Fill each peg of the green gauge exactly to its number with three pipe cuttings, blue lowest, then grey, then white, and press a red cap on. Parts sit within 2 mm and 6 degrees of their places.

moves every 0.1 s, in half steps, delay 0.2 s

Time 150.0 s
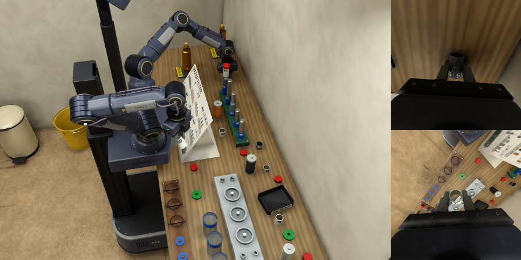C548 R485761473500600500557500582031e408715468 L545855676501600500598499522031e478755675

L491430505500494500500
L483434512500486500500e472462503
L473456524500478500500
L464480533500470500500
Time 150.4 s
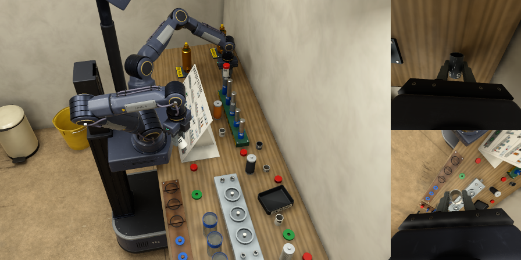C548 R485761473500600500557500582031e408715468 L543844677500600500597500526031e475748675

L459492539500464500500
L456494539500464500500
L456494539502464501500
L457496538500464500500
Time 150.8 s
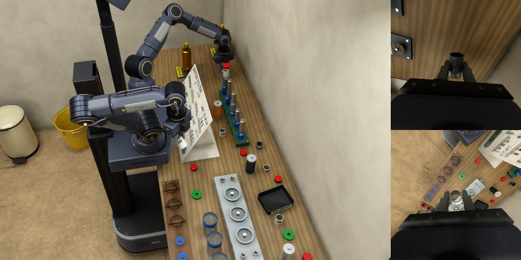C548 R485761473500600500557500582031e408715468 L537841684500600500590500544031e468744677

L459496539500464500500
L459496539499466502500
L463496534500468500500
L470500525500476500500
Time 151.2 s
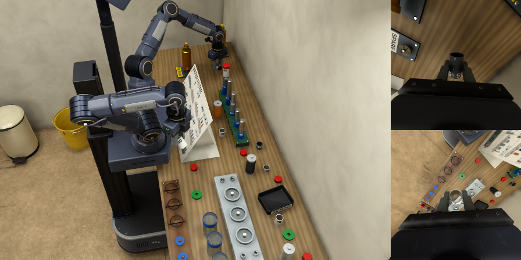C548 R485761473500600500557500582031e408715468 L529840692500600500576500565031e463741678

L483522512502486501500
L493544505
L498556499
L500552500e507536513
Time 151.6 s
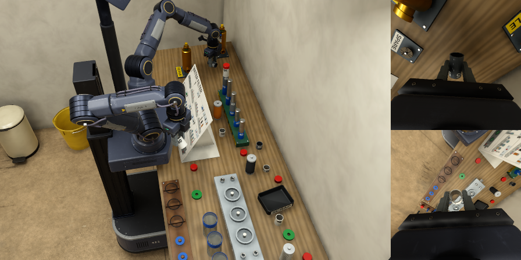C548 R485761473500600500557500582031e408715468 L524845696499600500565501576031e462742679

L498544499
L498532499500500497521
L500518497
hold
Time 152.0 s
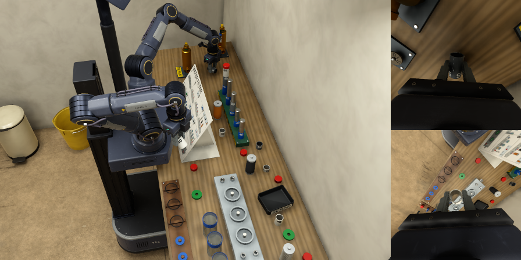C548 R485761473500600500557500582031e408714468 L524853696499600500565501576031e463748681

hold
hold
hold
hold
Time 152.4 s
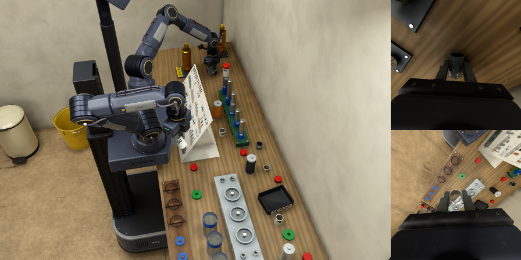C548 R485761473500600500557500582031e408715468 L524855696500600500565500576052e464749681

hold
L498470499
L498440499502500501500
L500418500505500504500
L500420497507500508500
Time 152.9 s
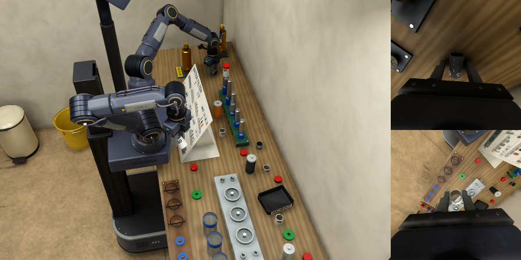C548 R485761473500600500557500582031e408714468 L524852696500600500565500576052e462745681

L500446497512500517500
L500474497520500526500
L502494497525500530500
L502498497526500528500
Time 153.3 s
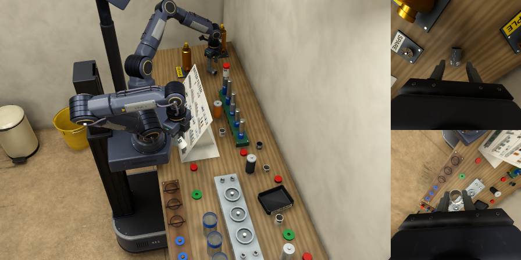C548 R485761473500600500557500582031e408715468 L524839696492599507565500576052e466739675

L501500496525500530500
L500500497525500530500
L501500498525500530500
L501498498526500528500
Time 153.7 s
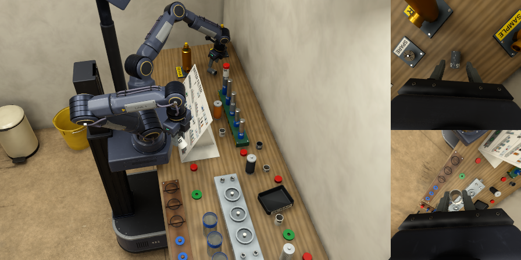C548 R485761473500600500557500582031e408715468 L525839695469592526565501576052e479741669

L502498497526500528500
L502500494526500531500
L502502494525500530500
L502504497524500527500e549552465
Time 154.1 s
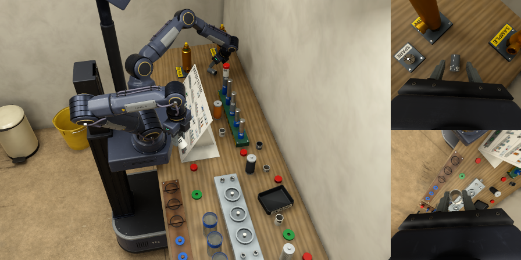C548 R485761473500600500557500582031e408715468 L525839695454579539565500576052e491748661

L502506497523500526500
L501508496520500523500
L500504497512500514500
hold
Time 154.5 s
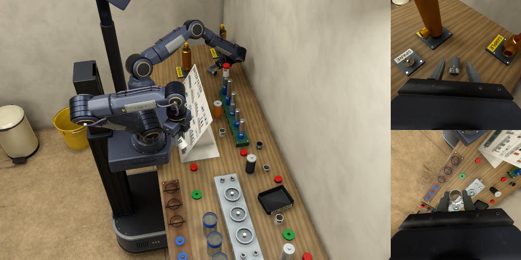C548 R485761473500600500557500582031e408715468 L526840694440562551565500576052e500759654

hold
L498500499
hold
hold
hold
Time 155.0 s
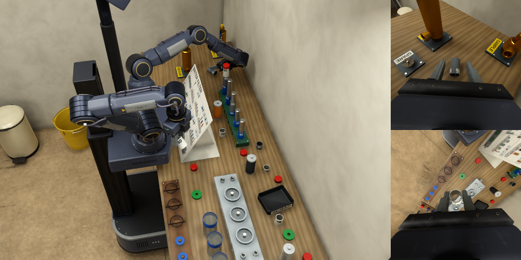C548 R485761473500600500557500582031e408715468 L527840694437557553565500576052e501760653

L499500502
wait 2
L498500499
hold
L496510499
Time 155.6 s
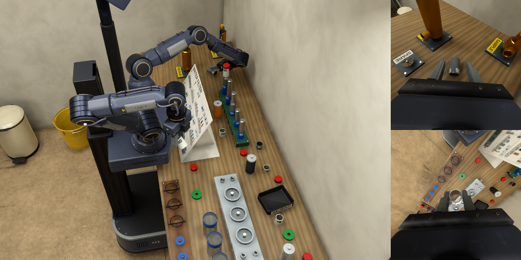C548 R485761473500600500557500582031e408715468 L527841694437557553565500576052e501761653

L494528501
L494546501
L497550500
L497542500501500498460
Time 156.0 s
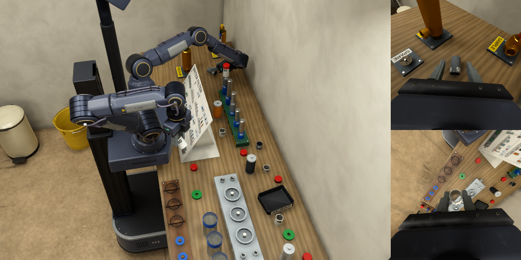C548 R485761473500600500557500582031e408715468 L526847694437557553565500576052e502765653

L497534500501500498460
L497522500500500500460
L498510499
hold
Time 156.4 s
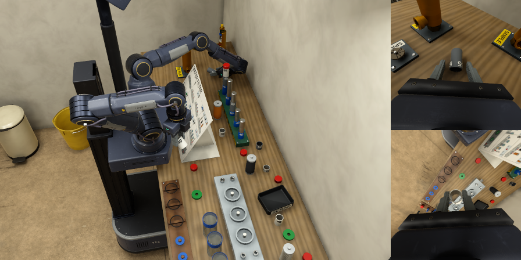C548 R485761473500600500557500582031e408715468 L526853694437557553564500576052e503771652

L500498500500500500461
hold
hold
hold
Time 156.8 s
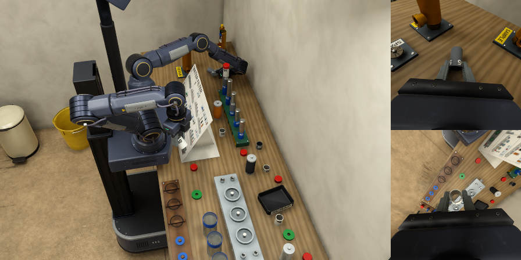C548 R485761473500600500557500582031e408715468 L526854694437557553564500576031e503771652

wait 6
L497496500
hold
hold
hold
L499470494500498497500e491474508
L499442489497494495500
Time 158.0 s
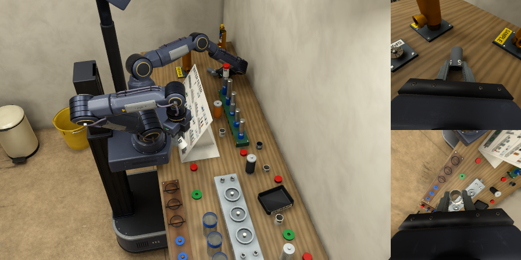C548 R485761473500600500557500582031e408715468 L526853694437557553564500576031e503771652

L503422474493486487500
L504424460488478483500
L507426449486472479500
L507426447485470478500
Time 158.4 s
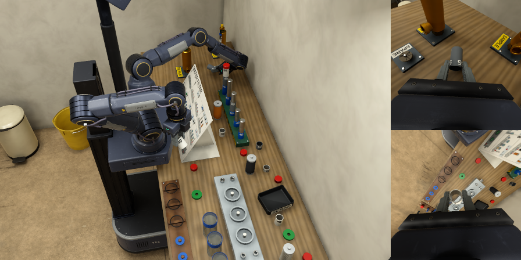C548 R485761473500600500557500582031e408715468 L527842691438563547560499580031e499758654

L507428447486470476500
L508430448487470474500
L508432448490470474500
L510430449490470474500e458444510
